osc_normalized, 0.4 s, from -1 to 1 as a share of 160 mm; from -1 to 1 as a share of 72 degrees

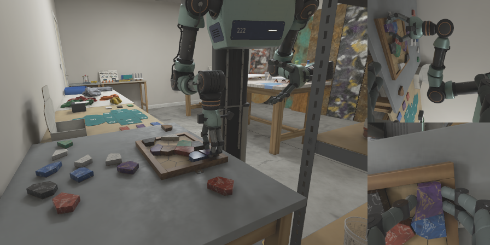R 277 -256 39, 0 0 -100, 99 10 0, 32, tips 0 -24 145, 12 24 146, -12 26 147. L 201 29 252, 0 -99 -15, -4 -15 99, 126, tips 0 75 145, 12 -74 147, -12 -74 147. Base. Camera 908 -503 328, -94 23 -27, 25 97 -3

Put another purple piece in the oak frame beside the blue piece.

[-0.004, -0.001, -0.016, 0.000, 0.000, 0.000, 0.71, 0.000, -0.070, 0.017, 0.000, 0.041, 0.011, 0.000, 0.051, 0.014, 0.000, 0.000, 0.000, 0.000, 0.000, 0.000, -1.00, 0.000, 0.000, 0.000, 0.000, 0.000, 0.000, 0.000, 0.000, 0.000, 0.000, 0.000, 0.000]
